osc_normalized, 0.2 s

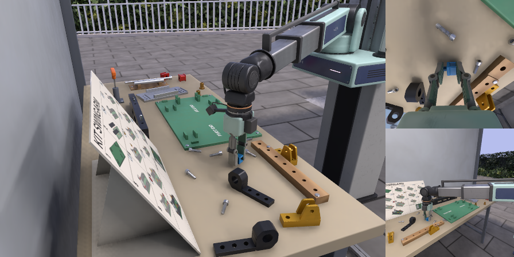R 680 370 821, 0 0 -100, -86 -50 0, 27. Base. Camera 1010 989 1237, -28 -86 -43, -95 32 -3

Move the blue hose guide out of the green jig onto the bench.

[-0.001, 0.001, -0.008, 0.000, 0.000, 0.000, 1.00, 0.000, 0.000, 0.000]
